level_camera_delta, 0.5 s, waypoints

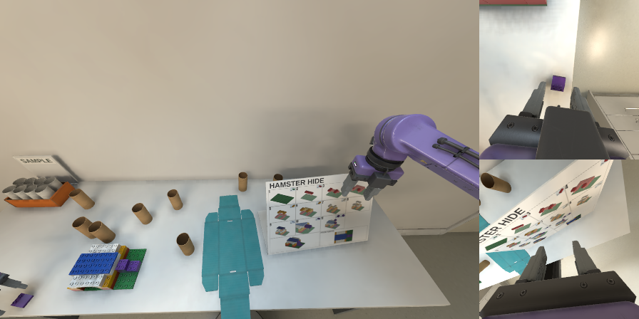R 346 408 298, 0 100 0, 97 0 -23, 51. L -700 654 86, 1 100 0, -15 0 -99, 51. Base. Camera 716, 0 68 74, 100 0 0

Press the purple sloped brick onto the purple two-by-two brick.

R501500500500500500501 L498504499500500501500 B500500500
